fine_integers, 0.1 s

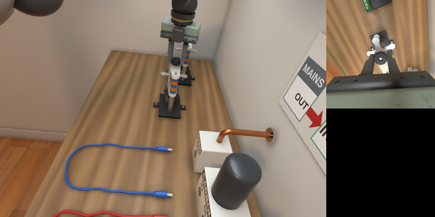R 769 -84 184, 1 0 -100, 42 -91 1, 30. Base. Camera 252 -438 493, 62 45 -64, 66 -75 10
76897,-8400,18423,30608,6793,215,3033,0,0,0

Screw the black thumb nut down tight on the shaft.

76997,-8468,18427,30892,5267,328,2499,-4,-4,1
